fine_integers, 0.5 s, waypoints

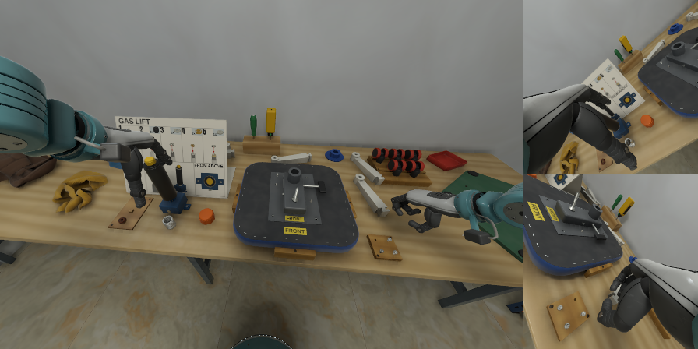R 431 -398 904, 0 0 -100, 93 36 0, 10, tips 17 29 106, 18 65 108, 6 44 74. L 415 225 1081, 0 0 -100, -100 0 0, 96, tips 15 12 123, 21 -106 124, 4 -106 125. Base. Camera 162 1 1337, 72 1 -69, 1 -100 0
43126,-39814,90428,-17762,-25847,0,989,1741,2918,10638,1773,6458,10791,645,4358,7393,41541,22533,108071,22221,-22192,19,9600,1520,1200,12309,2118,-10567,12423,410,-10621,12529,0,0,0

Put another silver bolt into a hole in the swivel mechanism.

42645,-40653,80629,-16719,-26592,-75,1028,1737,2859,10636,1774,6452,10783,644,4383,7347,41565,22518,108061,22223,-22194,12,9600,1520,1200,12309,2118,-10567,12424,410,-10621,12529,-8,-22,0
